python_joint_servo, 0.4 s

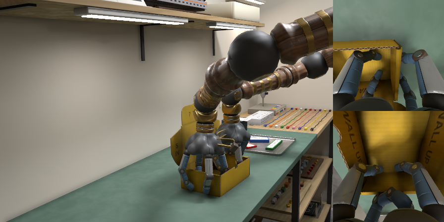R joints 22 63 -96 80 62 -85 113, 687 -36 26, 0 -9 -100, 64 -77 7, 46, tips 0 -33 179, 38 -1 181, -2 33 180, 28 0 89. L joints 33 73 -108 83 71 -74 5, 713 171 23, 2 8 -100, -63 77 5, 60, tips 0 40 179, 40 0 179, -1 -40 179, -40 0 179. Torso joints 479. Base. Camera 203 1202 472, 52 -84 -17, -85 -53 -3
right.servo_j([0.381, 1.104, -1.670, 1.402, 1.078, -1.484, 1.969])
right.gripper.move(0.046)
right.move_thumb(0.000, -0.033, 0.179)
right.move_index(0.038, -0.001, 0.181)
right.move_middle(-0.002, 0.033, 0.180)
right.move_ring(0.028, 0.000, 0.089)
left.servo_j([0.581, 1.273, -1.890, 1.444, 1.239, -1.288, 0.088])
left.gripper.move(0.060)
left.move_thumb(0.000, 0.040, 0.179)
left.move_index(0.040, 0.000, 0.179)
left.move_middle(-0.001, -0.040, 0.179)
left.move_ring(-0.040, 0.000, 0.179)
torso.move(0.479)
base.move(0.000, 0.000, 0.000)

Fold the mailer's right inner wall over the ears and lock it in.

right.servo_j([0.387, 1.108, -1.676, 1.393, 1.097, -1.459, 1.953])
right.gripper.move(0.047)
right.move_index(0.035, 0.000, 0.179)
right.move_middle(-0.003, 0.033, 0.180)
right.move_ring(0.027, -0.001, 0.100)
left.servo_j([0.578, 1.274, -1.894, 1.443, 1.237, -1.291, 0.092])
left.gripper.move(0.062)
left.move_index(0.047, 0.001, 0.182)
left.move_middle(-0.001, -0.041, 0.179)
torso.move(0.476)
